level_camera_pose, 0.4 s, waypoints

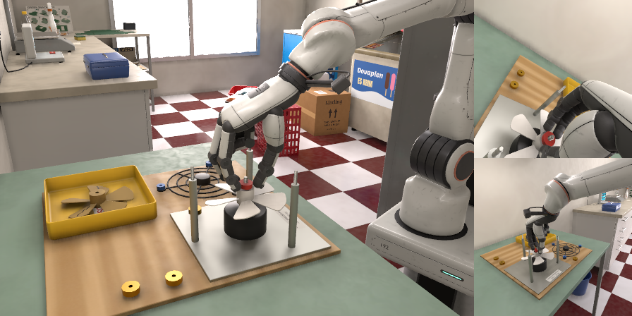R 20 329 715, -5 100 2, -98 -4 -18, 23, tips 22 44 177, 33 90 178, 9 87 177, -14 60 83, -31 58 75. Base. Camera 1272, 0 37 93, 100 0 0
R505582429495600502402496482023t500500500i500500500m500500500r500500500l500500500 B500500500

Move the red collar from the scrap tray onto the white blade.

R505581429495600502402496483032t500495500i500503500m500508502r500498504l500499502
